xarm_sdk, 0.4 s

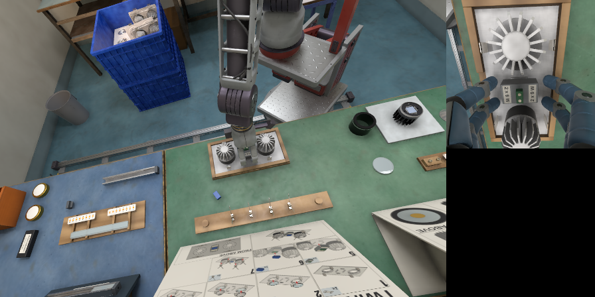R 704 168 38, 0 0 -100, 63 77 0, 66, tips 18 -41 146, 18 41 146, -18 41 146, -18 -41 147. Base. Camera 926 407 655, -25 -43 -87, -66 73 -17
arm.set_servo_cartesian([704.3, 168.1, 38.1, -179.8, 0.1, 140.8])
arm.set_gripper_position(444)
arm.move_thumb(18.3, -41.1, 146.5)
arm.move_index(18.4, 40.8, 146.4)
arm.move_middle(-18.4, 40.7, 146.5)
arm.move_ring(-18.4, -41.2, 146.5)
base.move(0.0, 0.0, 0.0)

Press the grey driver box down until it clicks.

arm.set_servo_cartesian([703.3, 167.1, 45.1, -179.7, 0.1, 140.8])
arm.set_gripper_position(411)
arm.move_thumb(18.3, -37.1, 146.0)
arm.move_index(18.4, 34.8, 145.9)
arm.move_middle(-18.4, 34.7, 146.0)
arm.move_ring(-18.4, -35.2, 146.0)
base.move(-0.1, 0.1, 0.0)
